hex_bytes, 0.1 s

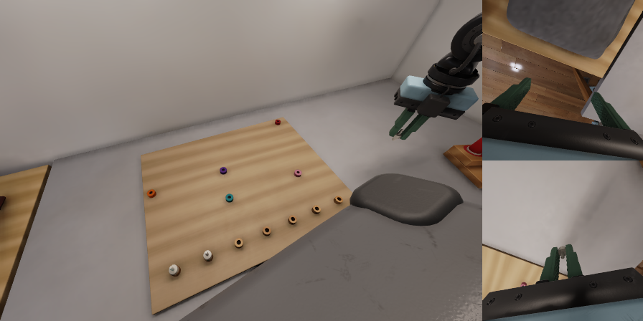R 395 299 342, 0 100 0, 87 0 -49, 13. L -545 238 -147, 0 100 0, 87 0 50, 110. Base. Head -30 50. Camera 419, 0 77 64, 100 0 0

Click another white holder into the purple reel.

8A79097E97F9801861FFF800800800800800800000800800800800800
